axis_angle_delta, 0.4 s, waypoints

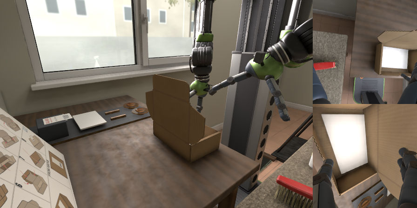R 445 22 135, 56 -1 -83, 83 -2 56, 126, tips 0 -75 146, 12 74 146, -12 75 146. L 468 256 244, 50 -12 -86, 0 -99 14, 126, tips 0 103 127, 12 -103 129, -12 -103 129. Base. Camera 926 486 410, -54 -77 -34, -82 58 -2

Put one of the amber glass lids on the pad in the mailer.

right position: 0.0 0.0 0.6; rotation: -0.66 -0.72 -0.20 0.3; thumb: 0.0 0.0 0.0; index: 0.0 0.1 0.0; middle: 0.0 0.0 0.0
left position: 0.1 0.0 0.0; thumb: 0.0 0.0 0.0; index: 0.0 0.0 0.0; middle: 0.0 0.0 0.0
base: 0.0 0.0 0.0
